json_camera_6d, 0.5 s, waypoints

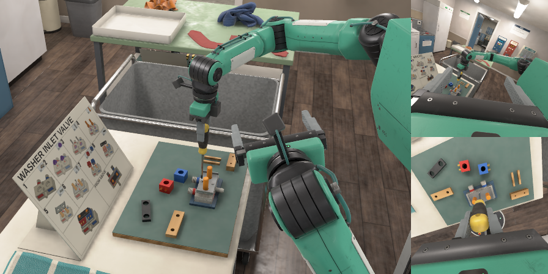R -7 -9 1390, -3 82 57, 36 -52 77, 31. L 111 -19 794, -8 -51 86, 98 -20 -2, 110. Base. Camera 1028, 4 -82 -57
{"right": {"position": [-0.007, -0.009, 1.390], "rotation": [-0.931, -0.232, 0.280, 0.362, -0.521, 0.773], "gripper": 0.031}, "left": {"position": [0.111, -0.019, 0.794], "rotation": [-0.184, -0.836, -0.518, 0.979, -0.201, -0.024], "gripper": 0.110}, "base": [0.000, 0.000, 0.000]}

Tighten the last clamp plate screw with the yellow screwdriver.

{"right": {"position": [-0.006, -0.001, 1.394], "rotation": [-0.920, -0.247, 0.305, 0.391, -0.514, 0.763], "gripper": 0.022}, "left": {"position": [0.111, -0.019, 0.793], "rotation": [-0.184, -0.835, -0.518, 0.979, -0.200, -0.024], "gripper": 0.110}, "base": [0.000, 0.000, 0.000]}
